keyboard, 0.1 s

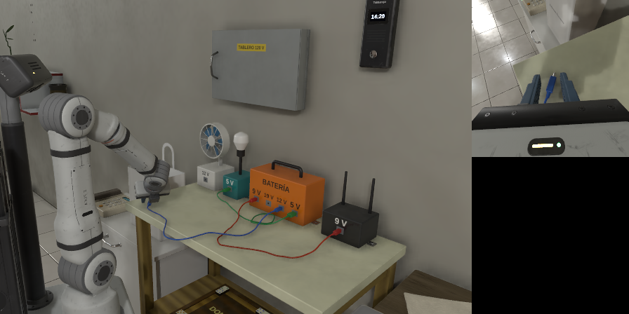R -299 528 1308, -29 66 69, 92 0 39, 33. Camera 551, 1 27 96, 100 -2 0

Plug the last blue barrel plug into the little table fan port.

-
